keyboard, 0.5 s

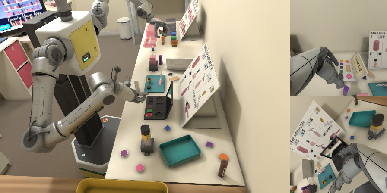R -100 585 793, 28 34 90, 62 65 -43, 104, tips 9 -10 133, 25 112 135, 7 113 135, -11 113 131. L 62 579 1341, 7 82 -57, -99 0 -12, 16, tips 16 -28 122, 18 -73 123, 7 -47 80, -11 -44 71. Base. Camera 778, -7 64 77, 99 10 0

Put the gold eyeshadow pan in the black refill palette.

R> a6 f37 w39 k17 q5 j11
